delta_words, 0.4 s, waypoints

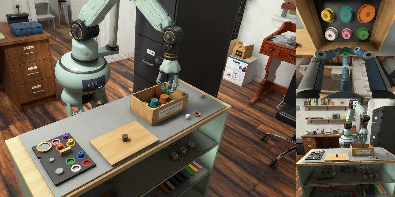R 130 553 1006, 2 99 -11, 99 -1 16, 17, tips 0 -17 146, 14 8 146, -14 8 147. Base. Camera 1506, 3 52 85, 100 -6 0

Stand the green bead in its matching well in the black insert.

R left 107 down 7 near 100 ccw 2 close 14t500509496i489493494m511492494 B500500500
